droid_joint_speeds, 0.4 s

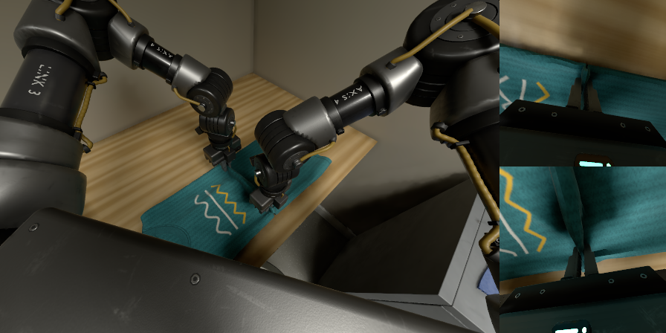R joints 108 -10 -112 120 -59 3 161, 339 18 827, 0 0 -100, 83 -55 0, 7. L joints 111 22 -127 120 -56 3 -121, 448 189 825, 0 0 -100, 84 -55 0, 7. Torso joints 642. Base. Head 14 54. Camera 122 19 1327, 56 14 -81, 25 -97 0

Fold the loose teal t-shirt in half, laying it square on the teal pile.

[0.21, 0.09, 0.21, 0.06, -0.06, 0.25, 0.04, 0.95, 0.22, 0.06, 0.11, 0.05, -0.09, 0.24, 0.02, 0.96, 0.001, 0.000, 0.000, 0.000, 0.00, 0.00]
